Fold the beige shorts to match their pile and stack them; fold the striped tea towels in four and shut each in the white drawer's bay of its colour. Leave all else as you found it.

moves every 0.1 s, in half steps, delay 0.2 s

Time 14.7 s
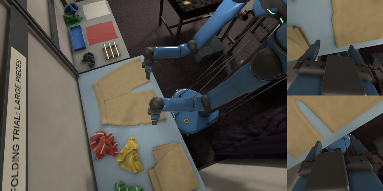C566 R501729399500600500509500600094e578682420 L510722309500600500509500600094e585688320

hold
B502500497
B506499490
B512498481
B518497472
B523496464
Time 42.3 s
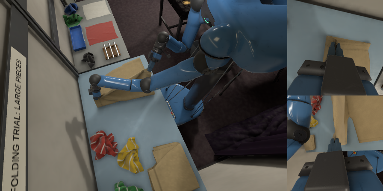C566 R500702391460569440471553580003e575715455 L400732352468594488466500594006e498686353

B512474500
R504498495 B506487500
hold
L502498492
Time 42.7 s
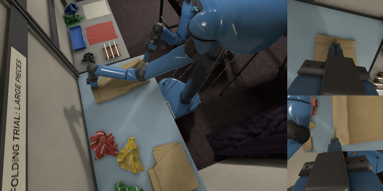C566 R493702409460569439471553579003e568715474 L393732370469594488466501594006e491686371

hold
hold
hold
hold
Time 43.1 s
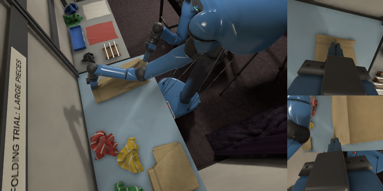C566 R494702408460569440471553580003e569715474 L393732369468594489466500594006e491686371

hold
hold
hold
hold
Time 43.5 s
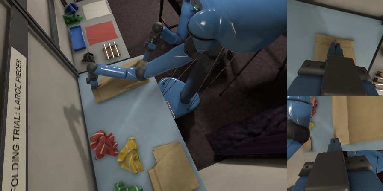C566 R493702409460569440471553580003e569715474 L393732370468594488466500594006e491686371

hold
hold
hold
hold
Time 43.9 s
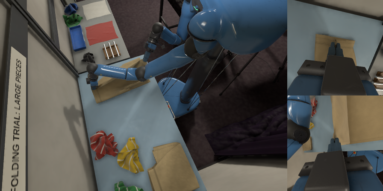C566 R493702408460569440471553580003e569715474 L393732369468594489466500594006e491686371

R500502504 L500500500
R497504511501498497500 L499502503
R495508521503496496500 L498504505
R491514530504496495500 L497504506
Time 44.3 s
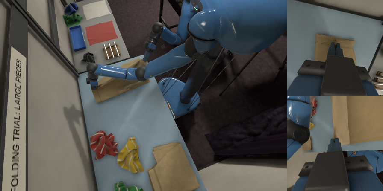C566 R493702409460569440471553580003e569715474 L393732370468594489466500594006e491686371

R490522537508496493500 L498506508499500503500
R488524541507494492500 L498508508
R487528543507494492500 L498512508499500503500
R487532543509494491500 L496512509499500503500
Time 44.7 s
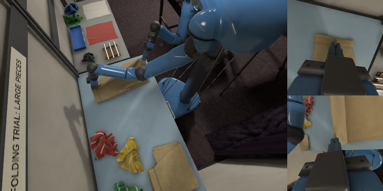C566 R491706415465572441471551581003e568715474 L393733371468594488466500594006e491686372

R489534542509494491500 L496514509500500504500
R488534541509494491500 L494512510500500504500
R489536538510494490500 L497512511497500504500
R490538535510494490500 L497512511497500504500
